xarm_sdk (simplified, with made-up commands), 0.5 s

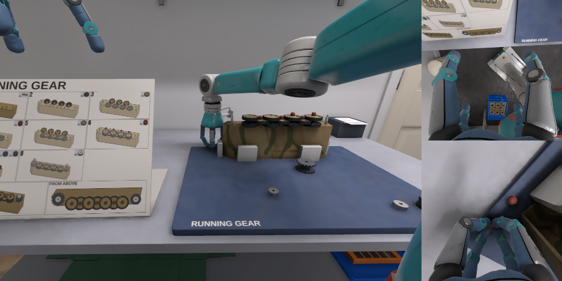R 577 -475 829, 0 0 -100, -68 74 0, 7, tips 0 -12 121, 10 0 123, 0 9 122, -10 0 123. L 416 -52 1112, 0 0 -100, 0 -100 0, 126, tips 0 73 123, 73 0 123, 0 -73 123, -73 0 123. Base. Head -43 21. Camera 145 -63 1077, 68 -64 -36, -68 -73 0
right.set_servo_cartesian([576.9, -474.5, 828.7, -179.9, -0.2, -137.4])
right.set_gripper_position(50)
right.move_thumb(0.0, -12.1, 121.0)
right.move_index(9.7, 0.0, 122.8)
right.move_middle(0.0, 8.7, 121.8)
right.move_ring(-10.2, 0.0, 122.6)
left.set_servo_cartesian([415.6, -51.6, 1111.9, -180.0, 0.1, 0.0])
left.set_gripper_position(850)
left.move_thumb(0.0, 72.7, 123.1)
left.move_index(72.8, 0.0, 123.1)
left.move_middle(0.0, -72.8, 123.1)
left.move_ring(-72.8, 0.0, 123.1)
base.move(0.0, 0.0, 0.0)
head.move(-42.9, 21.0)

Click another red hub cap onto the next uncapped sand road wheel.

right.set_servo_cartesian([577.9, -474.3, 855.3, -179.8, -0.2, -137.4])
right.set_gripper_position(0)
right.move_thumb(0.0, -6.6, 118.0)
right.move_index(-4.9, 0.0, 114.2)
right.move_middle(0.0, -3.2, 114.9)
right.move_ring(3.6, 0.0, 114.7)
left.set_servo_cartesian([415.4, -51.7, 1112.0, -180.0, 0.0, 0.0])
base.move(-0.1, -0.1, 0.0)
